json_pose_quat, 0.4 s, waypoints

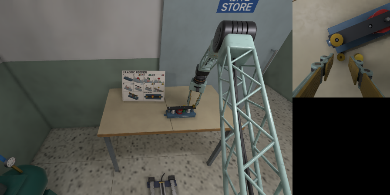R 934 -270 870, 0 0 -100, 50 87 0, 47. Camera 65 205 1670, 78 -5 -63, -6 -100 0
{"arm": {"position": [0.934, -0.270, 0.870], "rotation": [0.001, -0.258, -0.966, -0.001], "gripper": 0.047}}

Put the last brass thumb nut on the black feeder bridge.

{"arm": {"position": [0.935, -0.271, 0.830]}}
